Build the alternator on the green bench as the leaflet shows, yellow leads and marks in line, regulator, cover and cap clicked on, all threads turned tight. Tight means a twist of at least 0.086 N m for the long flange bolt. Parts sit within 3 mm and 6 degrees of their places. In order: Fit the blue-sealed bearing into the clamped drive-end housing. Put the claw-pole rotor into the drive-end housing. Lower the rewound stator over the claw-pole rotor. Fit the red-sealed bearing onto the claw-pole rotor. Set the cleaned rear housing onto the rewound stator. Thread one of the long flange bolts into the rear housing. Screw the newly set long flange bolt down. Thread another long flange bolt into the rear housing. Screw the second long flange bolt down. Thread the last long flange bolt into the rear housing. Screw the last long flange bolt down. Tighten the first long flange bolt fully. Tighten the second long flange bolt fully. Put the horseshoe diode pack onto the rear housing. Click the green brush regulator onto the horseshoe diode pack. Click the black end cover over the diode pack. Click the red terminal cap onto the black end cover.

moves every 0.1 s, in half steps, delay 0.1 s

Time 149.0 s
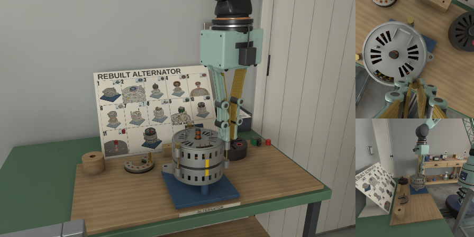C521 R529569414500600499588500548010e574414332

R500500502500580500500
R500500502500580500500
R500500500502580500500
R500500500502580500500
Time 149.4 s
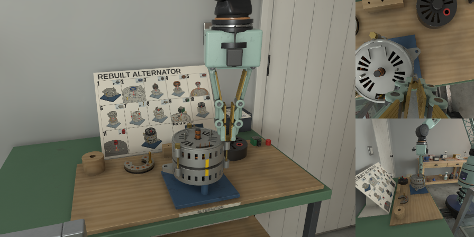C521 R529569414500600499599500488010e574414332

R500500500500580500500
R500500502498580500500
R500500502500580500500
R500500500500580498500
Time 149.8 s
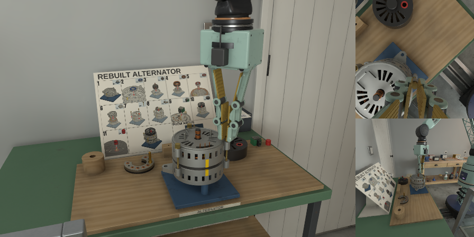C521 R529569414500600499574499432010e574414332

R500500500500580498500
R500500500500580500500
R500500500502580500500
R500500500502580500500
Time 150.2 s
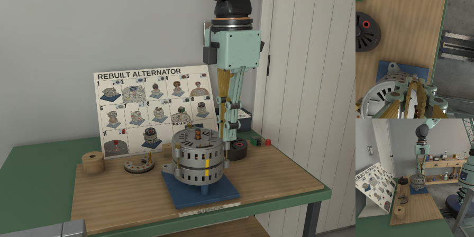C521 R529569414500600499521499402010e574414332

R500500500500580500500
R500500500500578500500
R500500500500580500500
R500500500500580500500
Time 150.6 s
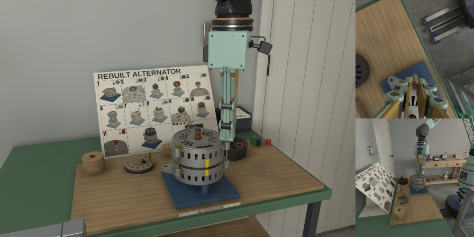C521 R529569414500600500460500408010e574414332

R500500500500576500500
R500500500500548500500
R500500500500518500500
hold
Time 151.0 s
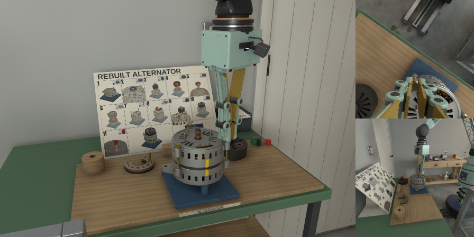C521 R529569414500600499424500435010e575414332

hold
R500500500500498500511
hold
hold
hold
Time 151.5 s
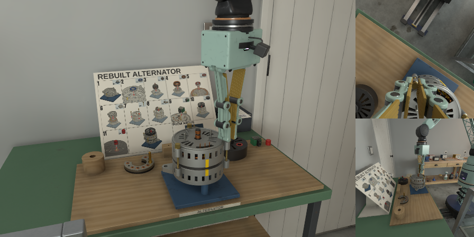C521 R529569414500600499424500435011e575414332

R500500500500496500500
R500500500500470500500
R500500500500438500500
R500500500500422500500
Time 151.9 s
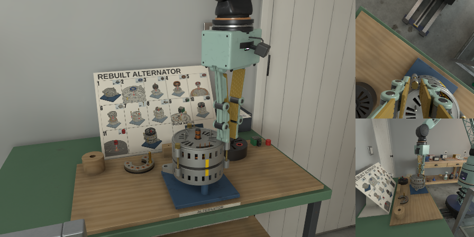C521 R529569414500600500431500428022e574414332

R500500500500420500500
R500500500500420500500
R500500500500420500500
R500498500500420500500
